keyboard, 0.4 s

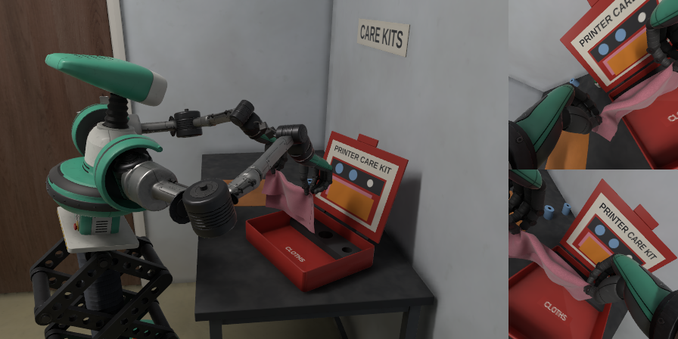R 161 512 1119, -2 100 2, 78 0 63, 0, tips 20 38 124, 22 53 122, 5 46 116, -11 42 110, -23 44 102. L 66 506 1273, 2 100 -2, -88 1 -47, 0, tips 18 -38 125, 20 -52 121, 5 -45 116, -11 -42 111, -22 -45 101. Base. Camera 716, 0 37 93, 100 0 0

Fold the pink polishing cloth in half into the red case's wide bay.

B -44 -57 -2.1
